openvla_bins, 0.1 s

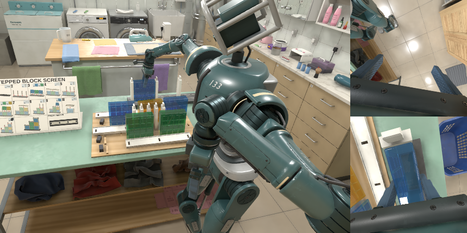R -208 -217 1644, -27 84 46, -27 -53 80, 50. L 66 162 657, -7 84 54, -35 48 -80, 110. Base. Camera 855, 7 -84 -53

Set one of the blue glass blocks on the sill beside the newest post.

128 129 129 128 128 128 167 128 128 128 128 128 128 255 128 128 128
